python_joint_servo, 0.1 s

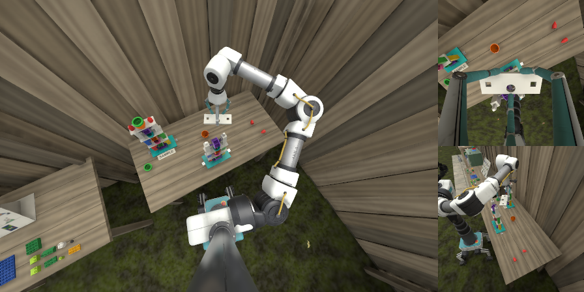R joints 122 36 -96 86 -70 101 6, 540 -113 398, 0 0 -100, -70 -71 0, 63, tips 0 -34 198, 28 14 198, -42 24 200. Torso joints 284. Base. Camera 112 -20 1083, 35 -8 -93, -23 -97 0
arm.servo_j([2.122, 0.626, -1.683, 1.504, -1.214, 1.758, 0.099])
arm.gripper.move(0.063)
arm.move_thumb(0.000, -0.034, 0.198)
arm.move_index(0.028, 0.014, 0.198)
arm.move_middle(-0.042, 0.024, 0.200)
torso.move(0.284)
base.move(0.000, 0.000, 0.000)

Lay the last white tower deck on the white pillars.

arm.servo_j([2.143, 0.661, -1.615, 1.677, -1.162, 1.782, 0.023])
arm.gripper.move(0.048)
arm.move_thumb(0.000, -0.024, 0.196)
arm.move_index(0.013, 0.013, 0.195)
arm.move_middle(-0.014, 0.006, 0.194)
